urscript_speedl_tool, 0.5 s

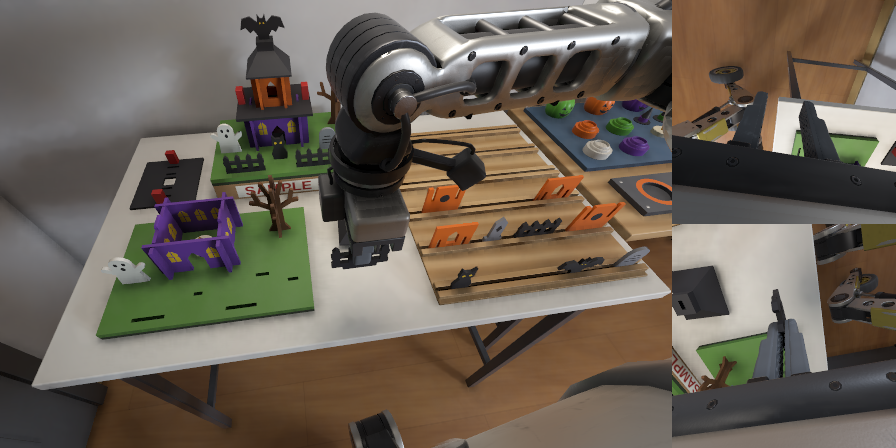R 30 305 213, 0 100 0, 14 0 -99, 5. L -468 270 84, -1 100 0, -4 0 100, 34. Base. Head -17 50. Camera 437, 0 77 64, 100 0 0

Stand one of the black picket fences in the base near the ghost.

speedl(in_tool([-0.240, -0.005, 0.032, 0.00, 0.00, 0.00]), a=5) # right
rq_move(255) # right
speedl(in_tool([0.000, 0.000, 0.000, 0.00, 0.00, 0.00]), a=5) # left
rq_move(176) # left
set_base([0.000, 0.000, 0.000])
set_head([0.00, 0.00])
